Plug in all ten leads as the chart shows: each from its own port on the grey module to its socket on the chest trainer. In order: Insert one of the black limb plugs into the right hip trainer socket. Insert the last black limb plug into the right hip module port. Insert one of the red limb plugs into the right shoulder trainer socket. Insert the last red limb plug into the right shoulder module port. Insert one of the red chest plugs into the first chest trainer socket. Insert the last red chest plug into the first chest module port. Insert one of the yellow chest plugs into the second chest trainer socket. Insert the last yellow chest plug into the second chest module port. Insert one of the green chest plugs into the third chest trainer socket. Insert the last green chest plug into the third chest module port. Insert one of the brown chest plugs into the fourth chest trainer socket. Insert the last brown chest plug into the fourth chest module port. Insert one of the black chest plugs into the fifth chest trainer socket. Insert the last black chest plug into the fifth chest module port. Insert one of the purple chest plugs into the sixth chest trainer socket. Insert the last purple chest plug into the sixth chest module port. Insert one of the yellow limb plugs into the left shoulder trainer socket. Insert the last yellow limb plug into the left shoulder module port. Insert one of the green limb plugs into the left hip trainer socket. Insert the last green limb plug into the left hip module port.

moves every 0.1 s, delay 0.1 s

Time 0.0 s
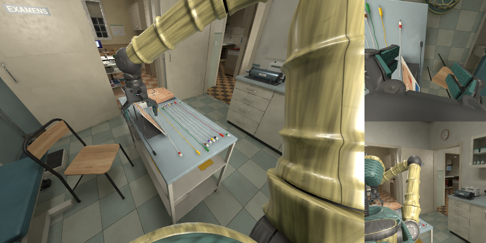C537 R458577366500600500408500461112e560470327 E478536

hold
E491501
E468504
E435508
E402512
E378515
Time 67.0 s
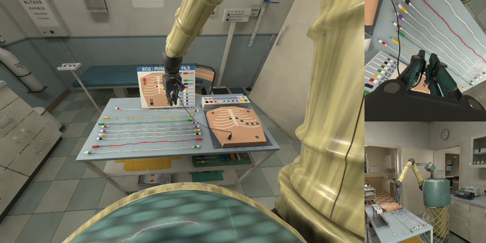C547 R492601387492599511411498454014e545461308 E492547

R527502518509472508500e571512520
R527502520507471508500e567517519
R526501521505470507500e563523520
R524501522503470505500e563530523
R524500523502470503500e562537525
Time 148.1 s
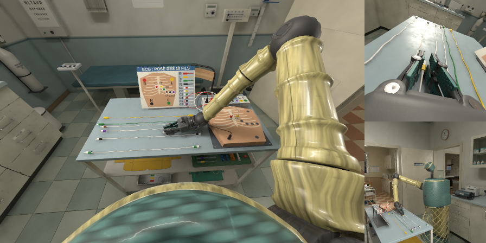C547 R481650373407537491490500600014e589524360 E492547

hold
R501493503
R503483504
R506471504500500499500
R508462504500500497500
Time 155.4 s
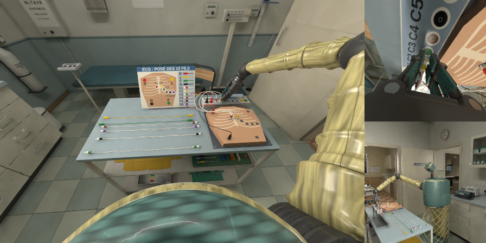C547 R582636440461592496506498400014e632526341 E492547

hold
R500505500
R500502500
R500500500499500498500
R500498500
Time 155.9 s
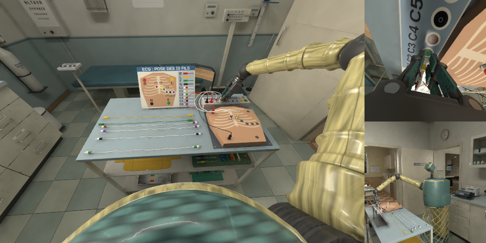C547 R581636440460592496506498400014e633526340 E492547

R500498499500500498500
hold
R500498499
hold
R500498500500499500510
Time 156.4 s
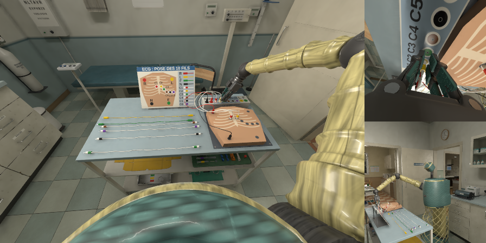C547 R581636440462592496506498400014e632525340 E492547

R500498500500499500507
hold
hold
R500498499
R501490499
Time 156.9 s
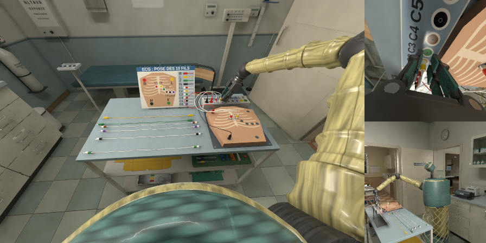C547 R581635440462592495507498400021e631525340 E492547

R504479500
R507465500
R508454499e506483486
R505446493e507478480
R500444484e507473476
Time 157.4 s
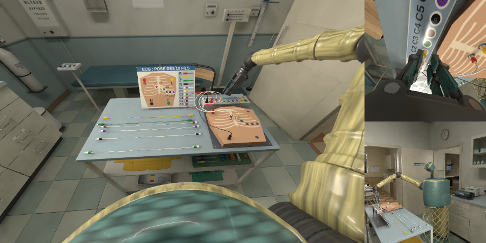C547 R585618439462592496507498400021e634519336 E492547

R487456469499500497500e505468472
R474472456500499494500e500463471
R466488450500499489500
R462497450500499483500
R460501450501498476500e461455489
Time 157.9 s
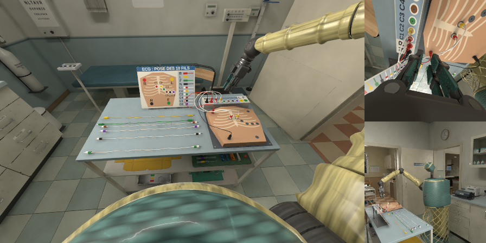C547 R574602419473596497507498400021e633500321 E492547

R460501450502498472500e464467495
R462501451502499472500e465476502
R462502452502499472500e463484510
R460503452502499472500e462492518
R460504452502499472500e460501526
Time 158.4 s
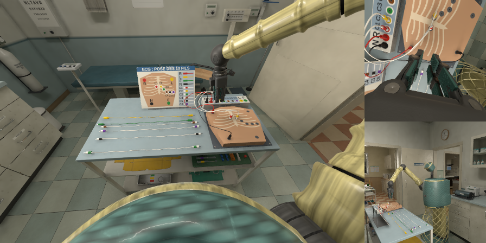C547 R554603392524597501508499400021e614483319 E492547

R463504456502499474500e460508531
R466505460502499477500e458511532
R468507462501500478500e442503527
R468509462501500478500e424496521
R468511463501500478500e415497516
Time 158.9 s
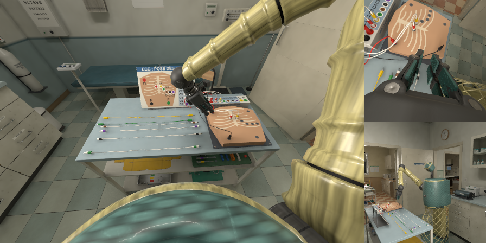C547 R538605371561579506509500400021e589484332 E492547

R470518465501500479500e411506516
R473527467501500480500e410517517
R476535471501500481500e413529518
R479545475501500483500e420542520
R484551480501500487500e433549521
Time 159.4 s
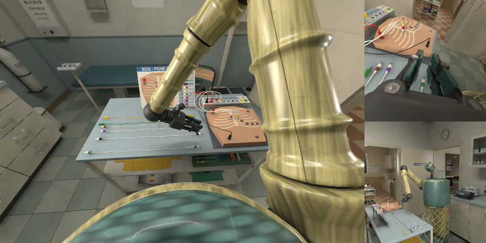C547 R523620351588547508510500400021e542489341 E492547

R491551487501500493500e453546519
R495544492500500498500e477541519
R497532495500500500500e495533518
R499519497e501520512
R500508498
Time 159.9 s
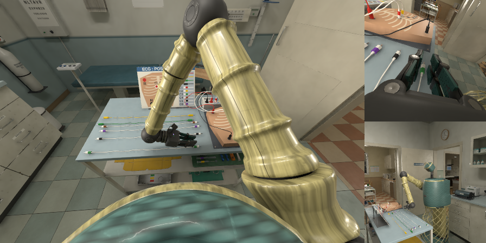C547 R519642346592537509510500400021e520513352 E492547

hold
hold
hold
hold
hold
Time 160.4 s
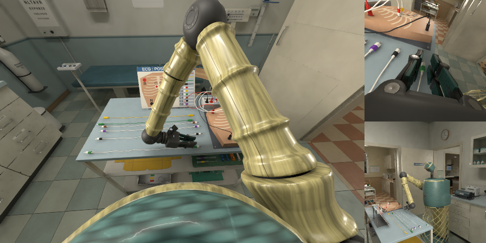C547 R519643345592538509510500400021e520515353 E492547

hold
R501500501
hold
R500500500
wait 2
R502504500500501500500
R505508500500502500500
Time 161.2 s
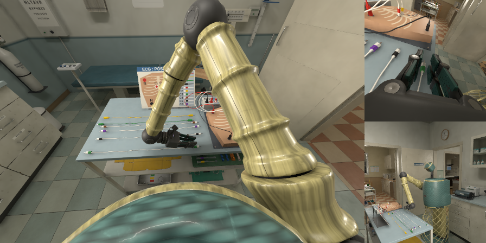C547 R519643346592538509510500400021e520515353 E492547

R506509500500502500500
R505507499
R505507499
R506507499
R505507499
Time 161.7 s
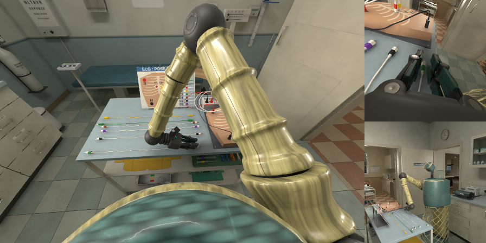C547 R522648346592538507507500400021e520518355 E492547

R503507499e502507504
hold
R501503500500500500490
R501503500500500500490
R501502500500500500491
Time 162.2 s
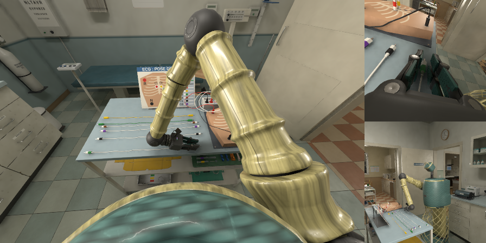C547 R523650345593537507507500400018e520520356 E492547

R501502500500500501493
R501502500500500501493
R501502500500500501493
hold
hold
R502494500
